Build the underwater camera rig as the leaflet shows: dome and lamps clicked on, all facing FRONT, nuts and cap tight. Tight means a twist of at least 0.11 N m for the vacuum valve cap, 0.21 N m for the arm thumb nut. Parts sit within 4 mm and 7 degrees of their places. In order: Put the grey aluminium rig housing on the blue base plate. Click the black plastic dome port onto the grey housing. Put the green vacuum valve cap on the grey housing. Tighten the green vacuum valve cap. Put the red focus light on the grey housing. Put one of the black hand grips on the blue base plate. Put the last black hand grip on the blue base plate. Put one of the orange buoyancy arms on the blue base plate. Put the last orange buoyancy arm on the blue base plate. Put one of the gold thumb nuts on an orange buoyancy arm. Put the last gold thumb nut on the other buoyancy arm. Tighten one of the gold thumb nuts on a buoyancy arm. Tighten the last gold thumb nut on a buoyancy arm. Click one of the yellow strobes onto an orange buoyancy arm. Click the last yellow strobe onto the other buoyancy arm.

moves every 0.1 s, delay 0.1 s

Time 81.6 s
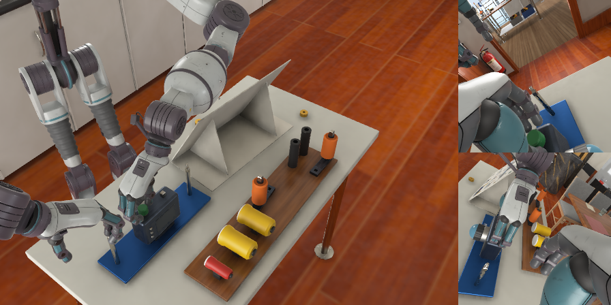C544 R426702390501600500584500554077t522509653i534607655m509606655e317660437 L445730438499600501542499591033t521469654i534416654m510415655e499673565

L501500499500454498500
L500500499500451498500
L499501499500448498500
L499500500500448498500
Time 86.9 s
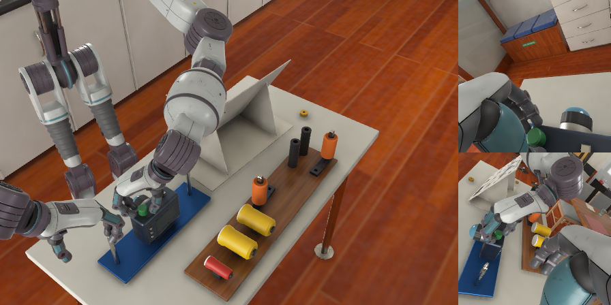C544 R426702390501600500584500554077t522509653i534607655m509606655e317659437 L445731438502600501599498511032t521469652i533417654m509416654e487665541

L501499500498454501500
L499501500498458501500
L499500500498459501500e508520533
L500499500498460501500e501527530
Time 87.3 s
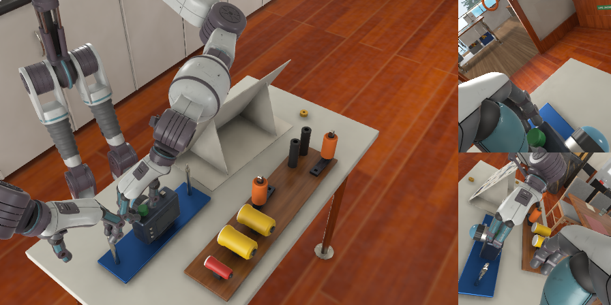C544 R426701390501600500584500554077t522509653i534607655m509606655e317660437 L445731438501600502573498568033t521469653i533415655m509416654e497668558

L500501501498460501500
L501500500499460500500
L500499500499459499500
L499500500499456499500
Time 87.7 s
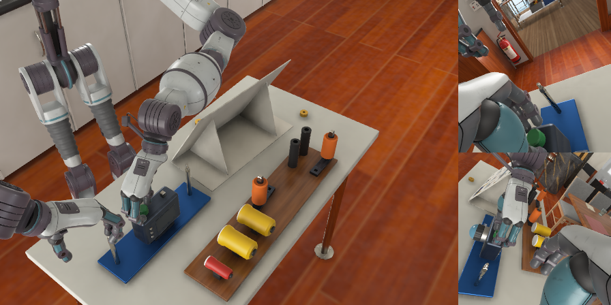C544 R426701390501600499584500554077t522509653i534607655m509606655e317660437 L446730438499600501526499597033t521469653i533415655m509416654e497677567

L499500500499452498500
L499500499500449498500
L500499499500447498500
L500500499500453498500e463521475
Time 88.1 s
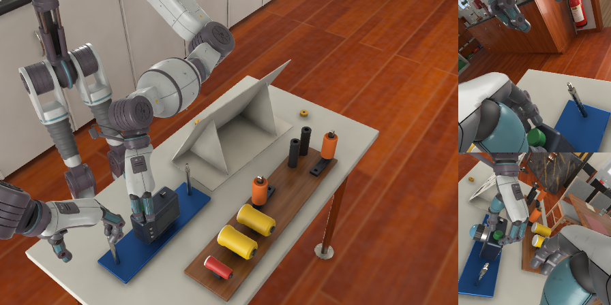C544 R426701390501600499584500554077t522509653i534607655m509606655e317660437 L445731438499600501469499595033t521469653i533415655m509416654e488688566

L500500500500463498500
L500500500500476497500
hold
L501500500501497498500
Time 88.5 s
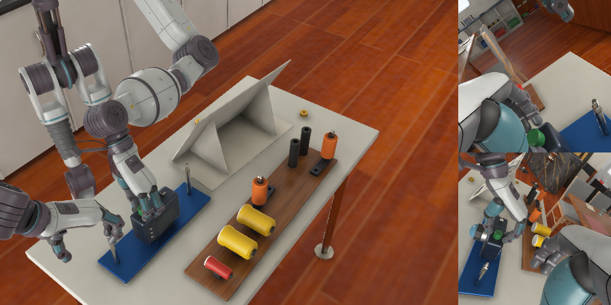C544 R426701390501600500584500554077t522509653i534607655m509606655e317660437 L445731438499600499424500565033t521469653i533415655m509416654e476695559

L501500500
hold
Lt500497500i500502500m500501500
L500500500500501500500t500494500i500505500m500504500
L500500500500502500500
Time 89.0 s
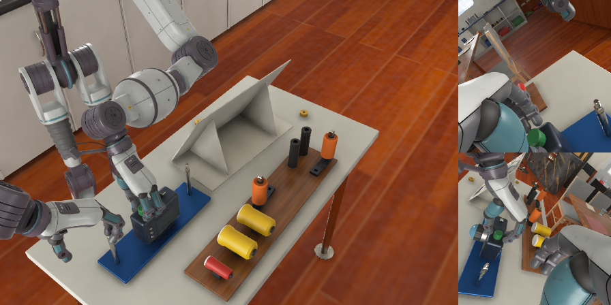C544 R426701390501600499584500554077t522509653i534607655m509606655e317660437 L445731438500600500423500564032t521468653i533416655m509416654e475695558

L500501500500503500500t500495500i500505500m500504500
Lt500500499i500504500m500504500
L501500500500502500500t500495499i500502500m500501500
L501500499500505500500t501485496i499506498m500505498
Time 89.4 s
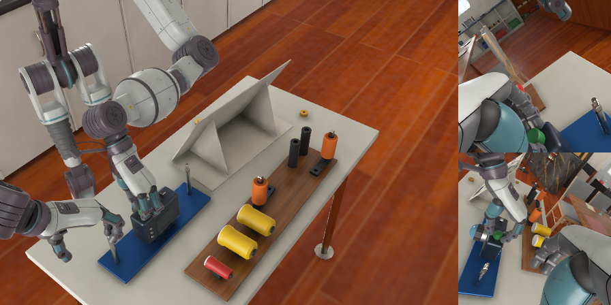C544 R426701390501600499584500554077t522509653i534607655m509606655e317660437 L445731438500600500425500566022t521463654i533422655m509421654e475695558

L501500499500513500500t502479494i499507497m500507497e514493508
L501500500500523500500t502483495i499505498m500505498
L502500500500537500500t502483494i500505498m500506497
L502500500500547501500t502481494i499506498e536477523
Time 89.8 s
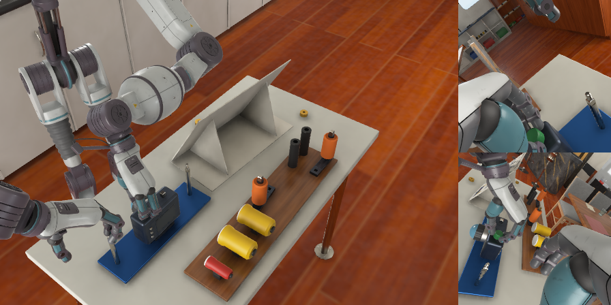C544 R426701390501600499584500554077t522509653i534607655m509606655e317660437 L445731438501600501434500575017t522461653i533424654m509423653e480693561

L502499499500551501500t502479493i499508498m500508497
L502499499499549502500t502474491i498510497m499510496
L502500499499546502500
L502499499500543502500t502473491i499510497m499510496
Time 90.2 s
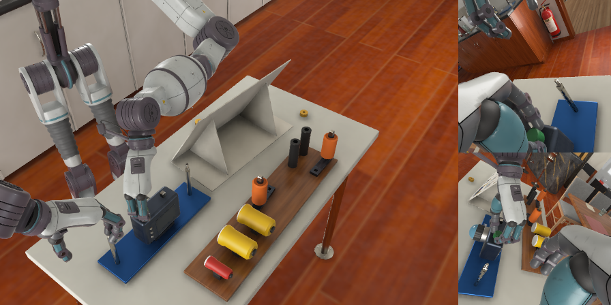C544 R426701390501600499584500554077t522509653i534607655m509606655e317660437 L445731438502600501499499600016t522461653i533425654m509423653e493683567

L501499498500541502500t501475492
L501500498500540502500t501477492i499509497m500509497e508473484
L501500498500540502500t500479493i499508497m500508497
L501500498500541501500t500481494i499506498m500507498
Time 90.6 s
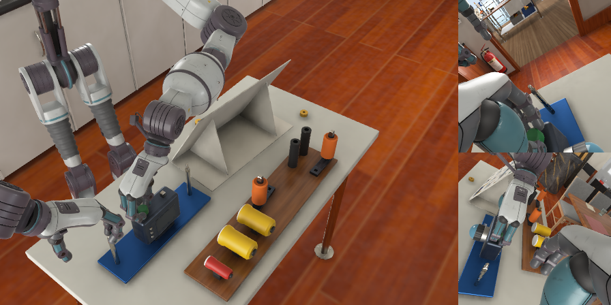C544 R426701390501600499584500554077t522509653i534607655m509606655e317660437 L445731438501600500554499584016t522460653i533425654m508423653e498673565

L500500498501543501500t499483495m500506498
L500500498501545500500t499484495i499505499
L499500498501549500500t499485496m500506498
L499500498501552500500t499486496m500505498e471480447
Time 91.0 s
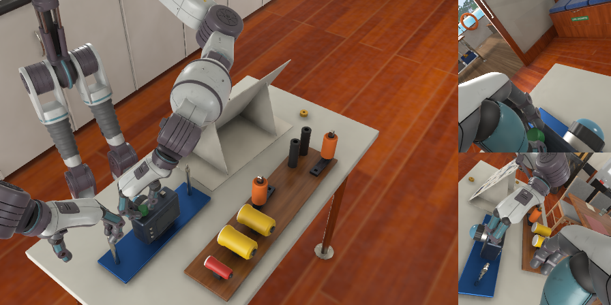C544 R426701390501600499584500554077t522509653i534607655m509606655e317659437 L446731438501600500592499540017t523460653i534424654m509423654e494669553

L498500498502553500500
L498500498502550500500t499487496i499504499e463476447
L498500499501541500500t499488497m500504499
L498500499501530499500t499488497i499503499
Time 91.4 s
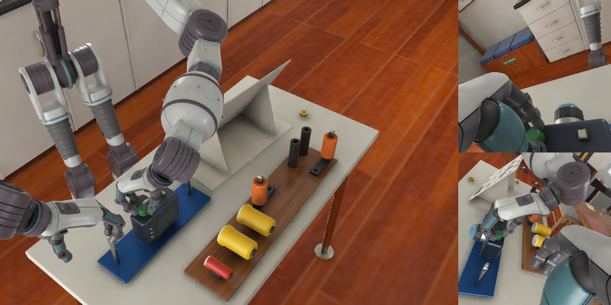C544 R426702390501600499584500554077t522509653i534607655m509606655e317660437 L446731438499600499596500470017t522461653i534424654m509422654e481662534

L498500500501516499500t499489497
hold
Lt499490497i500503499
Li500502499m499503498
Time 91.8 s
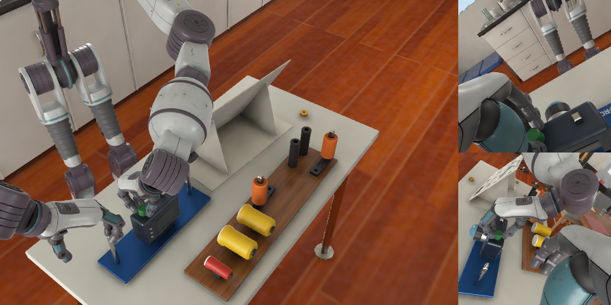C544 R426702390501600500584500554077t522509653i534607655m509606655e317660437 L446731438499600500584500446018t522461653i533424654m509422654e475659527

Lt499491497
Lt499496499i500501500m500501500
L498500500500499499500t500500501i499500500m501500500
L498500500500498499500t500501500i500499500
L498500500500497500500m500499500
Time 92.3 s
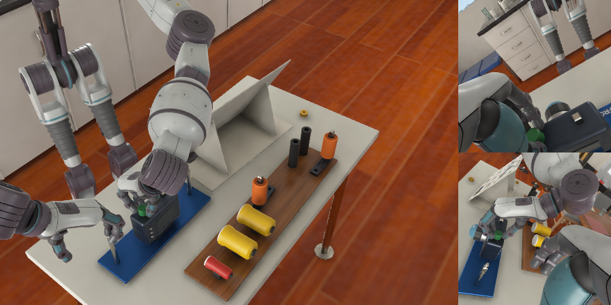C544 R426701390501600499584500554077t522509653i534607655m509606655e317660437 L446731438500600500584500446019t522462653i534423654m509422654e475658527

L499500500500491501500t500500499i500499500
L499501500500483500500t500501499i500498500m500497500
L500501500500471500500t499505499i500494500m500494500e523509525
L500500500500460500500t499506500i500494500
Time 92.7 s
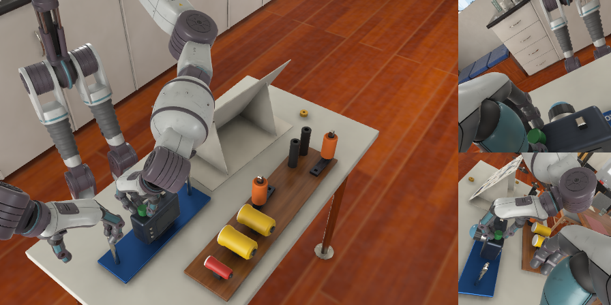C544 R426702390501600500584500554077t522509653i534607655m509606655e317660437 L445731438501600500591500458023t523464653i533422654m509420654e478660530

L502499501499453501500t499506500
L501500501499451501500t499502501i500498501e535515550
L501500501498452501500t500499500
L500499500498453501500i500499500
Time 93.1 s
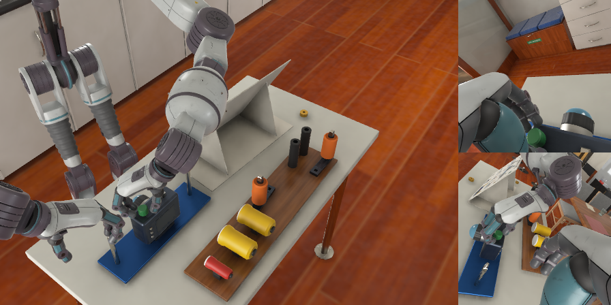C544 R426701390501600500584500554077t522509653i534607655m509606655e317660437 L445731438501600501600499508034t522470653i533416654m509415654e490665545

L499499501498456501500
L499499501498458501500e514510533
L499500501498459501500e501527531
L499500500498458501500e485548529
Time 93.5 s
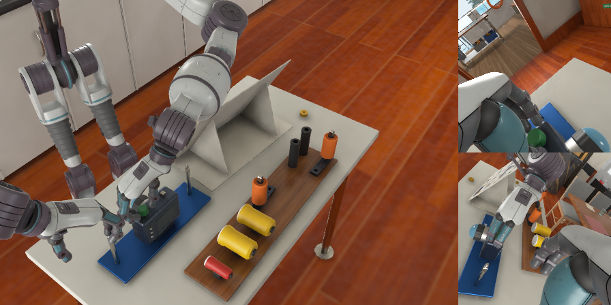C544 R426701390501600499584500554077t522509653i534607655m509606655e317660437 L445731438501600501571498571033t522469653i533415654m509415654e499668560

L499501500499456500500e470562525
L500500500499454499500e467554516
L500499500499453498500
L500499499499452498500
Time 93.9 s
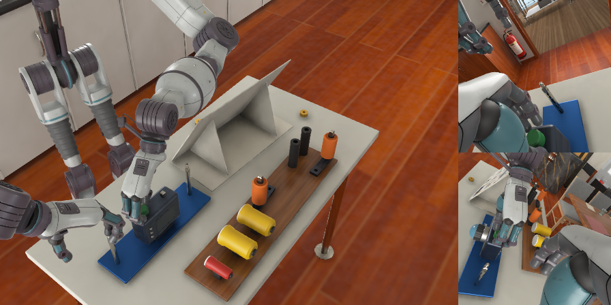C544 R426702390501600500584500554077t522509653i534607655m509606655e317660437 L445731438499600501518499598033t522469653i533415654m509415654e490688569

L499501499500452498500
L500501500500458498500
L500500500500468498500
L500500500500481498500
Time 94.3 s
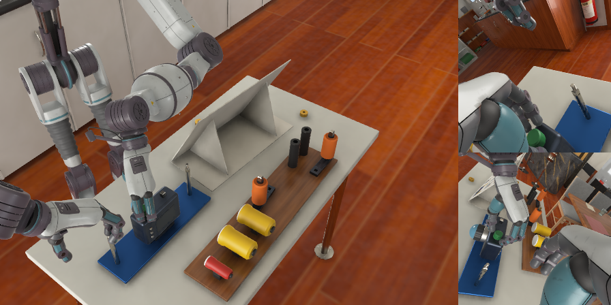C544 R426701390501600500584500554077t522509653i534607655m509606655e317660437 L445731438499600500461499592033t522469653i533415654m509415654e477699567

hold
hold
hold
hold
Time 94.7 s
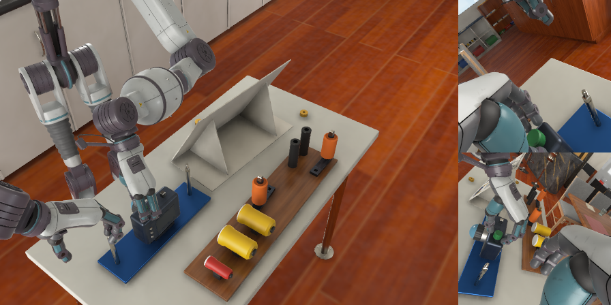C544 R426701390501600499584500554077t522509653i534607655m509606655e317660437 L445731438500600500441500581033t522469653i533415654m509415654e473701564

Lt500498500i500502500m500502500
L500501500500502500500t500496500i500504500m500504500e504497500
hold
L500500500500503500500t499496500i500504500m500504500
L499500500500503500500t499497500i500504500m500504500
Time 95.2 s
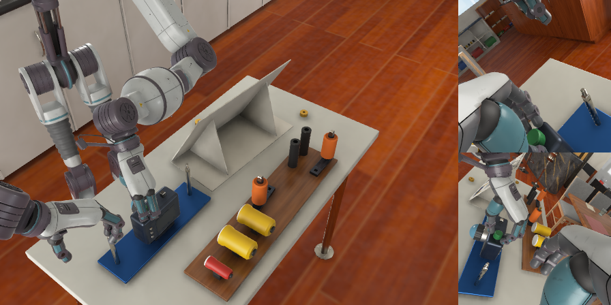C544 R426701390501600499584500554077t522509653i534607655m509606655e317660437 L446731438500600500443500582027t522466653i533418654m509418654e474700564

L500500500500504500500t500497500i500504500m500504500
L500500500500511500500i500501500m499500500
L501500500500520500500t501486496i499505498m499505498
L501500500500533500500t503473490i498511496m499511495
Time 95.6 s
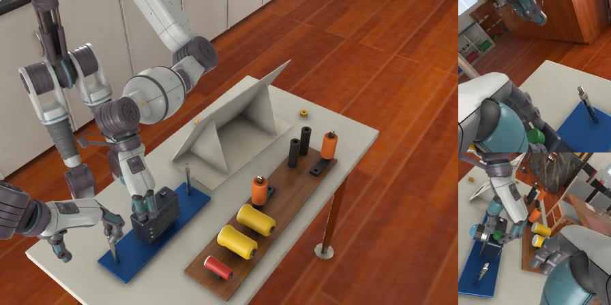C544 R426701390501600499584500554077t522509653i534607655m509606655e317660437 L445731438501600500450500586021t521464653i533423654m509422654e475700565

L501500500500542501500t503468488i498513495m500514494
L502499499500547501500t502471488e534470508
L502499499500547502500t502470488i498513496m500515494
L501499498500545502500i498512496m499514494
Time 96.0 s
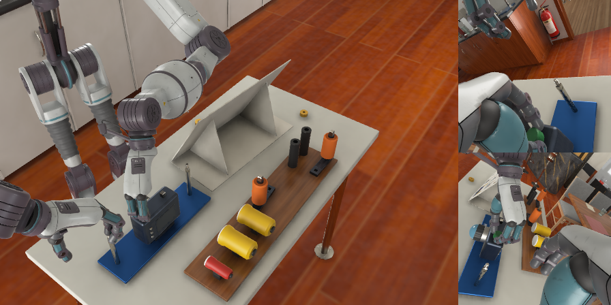C544 R426701390501600499584500554077t522509653i534607655m509606655e317660437 L445731438502600501492499600015t523460652i533425653m509423653e486692569

L500499498500543502500t500472490i498511497
L500499498500543501500t500474491i499510497m499512496e510473480
L501499498501543501500t499477492i499508497m500510496
L501499498501544501500t499481494i499506498m500508497
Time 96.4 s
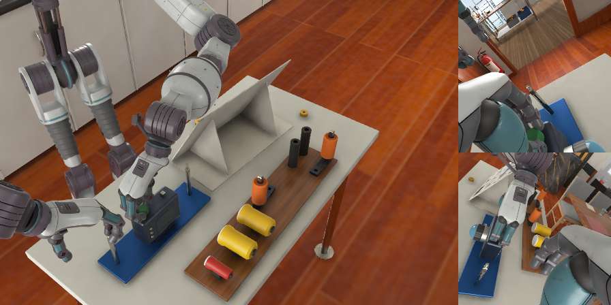C544 R426701390501600499584500554077t522509653i534607655m509606655e317660437 L445731438502600500558499582015t523460652i533426653m508424653e493681565

L500499498501546501500t498484495i499505499m500507498
L499499498501548501500t497485496i499504499m500506498
L499500498501549500500t496486496e478478451
L499500499502549500500m500505498e475472448
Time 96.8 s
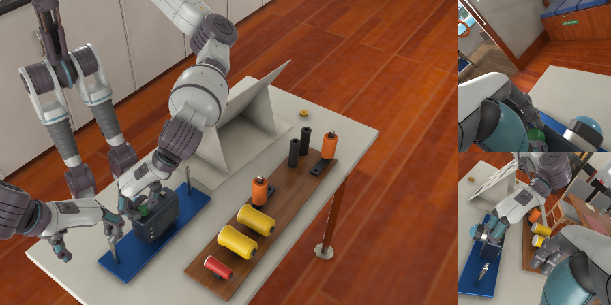C544 R426701390501600499584500554077t522509653i534607655m509606655e317660437 L446731438501600499595500532016t525460653i533424654m508424654e489675552

L499500499502549499500t493487496m500504498
L498499498502546500500t492489496
L498499498501538500500
L498499499501527499500t488489496m501505498
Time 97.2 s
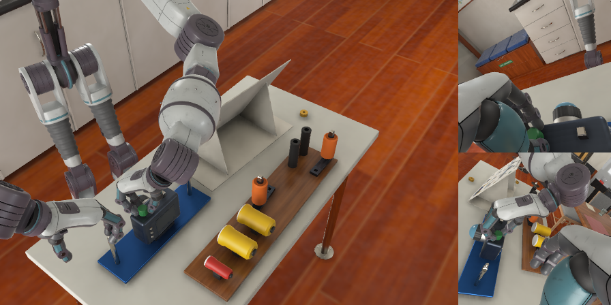C544 R426701390501600499584500554077t522509653i534607655m509606655e317660437 L446731438500600499595500467014t529459653i533425654m508424653e479665534

L498499500501514499500t489486495i499506498m501506498
L498498501501505499500t491484495i499507498
Lm500504498
Lt492485495
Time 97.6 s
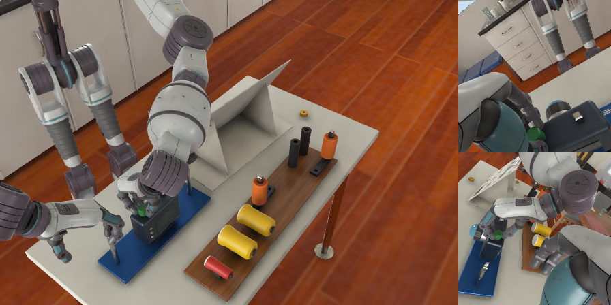C544 R426702390501600500584500554077t522509653i534607655m509606655e317660437 L446731438500600500584500446016t524460653i533424654m508425653e473663527

Lt493487496i500505499m500502499
Lt497495498i500502499m501501499
Lt500501500i499500500m501500500
L499499501i499499500m500499500
L499499501t500501500
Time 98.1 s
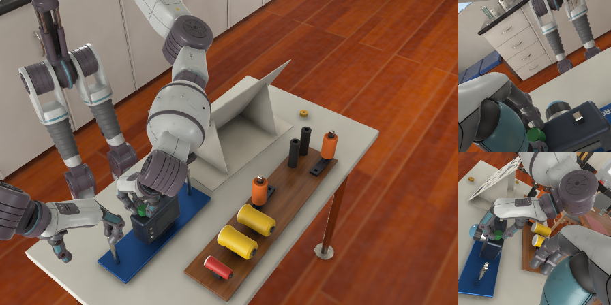C544 R426702390501600500584500554077t522509653i534607655m509606655e317660437 L446731438500600500584500446017t524462653i533424654m508426653e473662527

L500499501500494500500i500499500m500498500e506500505
L500499500500485500500t500501500i500497500m500497500
L500500500500473500500t499504499i501494500m500493500
L500500500499464501500t498506500m501493501
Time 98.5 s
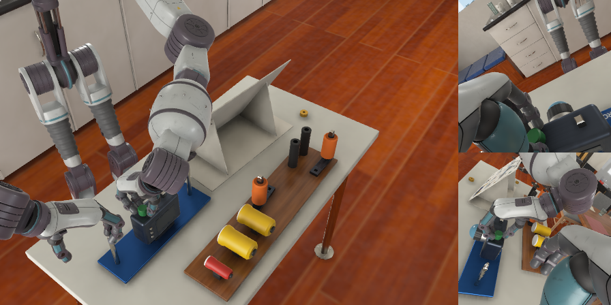C544 R426701390501600499584500554077t522509653i534607655m509606655e317660437 L445731438501600500589500454021t525464653i533422654m508423653e475663529

L501500501499464501500t497505500i501496501e527516536
L501499501499471501500t498502501
L499499500499483501500i500499500
L499501500t499499500i500499500m500499500
